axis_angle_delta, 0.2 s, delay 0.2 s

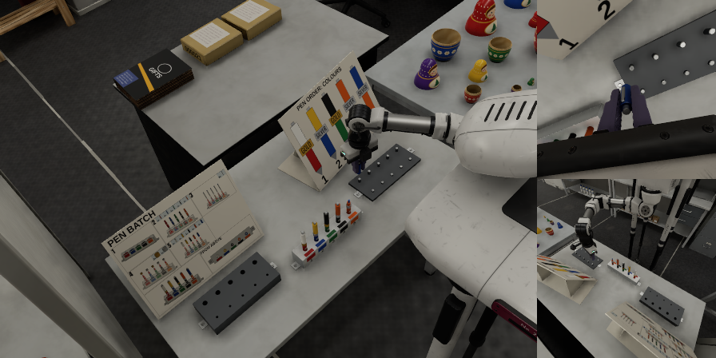R 659 -164 107, 0 0 -100, -23 -97 0, 14. Base. Camera -41 640 1362, 54 -35 -77, -66 -74 -13

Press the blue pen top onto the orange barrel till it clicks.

position: -3.5 6.6 5.6; rotation: 0.29 0.95 0.15 0.3; gripper: 0.0
